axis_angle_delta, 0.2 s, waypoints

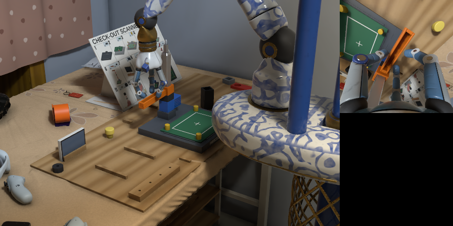R 492 17 153, -6 1 -100, 100 -4 -6, 42, tips 0 -29 147, 25 14 146, -25 14 146. Base. Camera -429 1369 829, 48 -77 -42, -85 -53 -1

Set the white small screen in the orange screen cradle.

position: 0.8 2.6 2.8; rotation: 0.04 -1.00 0.02 0.2; gripper: 3.1; thumb: 0.0 0.6 -0.2; index: -0.7 -0.4 -0.3; middle: 0.7 -0.5 -0.3
base: 0.0 0.0 0.0
